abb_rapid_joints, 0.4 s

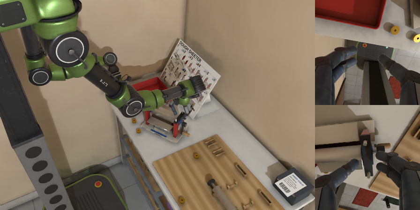R joints 1 24 61 36 -103 67, 575 -169 153, -1 0 -100, 42 -91 0, 30, tips 0 -24 145, 12 23 147, -12 23 147. L joints -6 -12 102 40 -85 94, 379 120 132, 0 0 -100, 1 -100 0, 37, tips 0 28 146, 12 -26 147, -12 -27 147. Torso joints 830. Base. Camera -94 -996 1223, 39 61 -69, 84 -55 0
T_ROB_R: MoveAbsJ [1.3,23.9,61.0,36.2,-102.5,66.5], vmax, fine, tool0;
T_ROB_R: g_MoveTo 29.6;
T_ROB_R: Set_thumb [0.0,-23.8,145.5];
T_ROB_R: Set_index [11.5,22.8,146.5];
T_ROB_R: Set_middle [-11.5,23.0,146.7];
T_ROB_L: MoveAbsJ [-5.9,-12.4,101.8,39.6,-85.5,94.3], vmax, fine, tool0;
T_ROB_L: g_MoveTo 37.3;
T_ROB_L: Set_thumb [0.0,27.9,145.6];
T_ROB_L: Set_index [11.5,-26.4,146.9];
T_ROB_L: Set_middle [-11.5,-26.6,147.1];
Set_torso [830.5];
Set_base [0.0,0.0,0.0];

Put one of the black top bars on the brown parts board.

T_ROB_R: MoveAbsJ [1.3,24.2,57.9,35.9,-99.7,64.4], vmax, fine, tool0;
T_ROB_R: g_MoveTo 29.7;
T_ROB_R: Set_thumb [0.0,-23.7,145.5];
T_ROB_R: Set_index [11.5,23.5,146.7];
T_ROB_R: Set_middle [-11.5,22.5,146.9];
T_ROB_L: g_MoveTo 37.6;
T_ROB_L: Set_thumb [0.0,27.8,145.5];
T_ROB_L: Set_index [11.5,-26.7,147.0];
T_ROB_L: Set_middle [-11.5,-26.4,147.1];
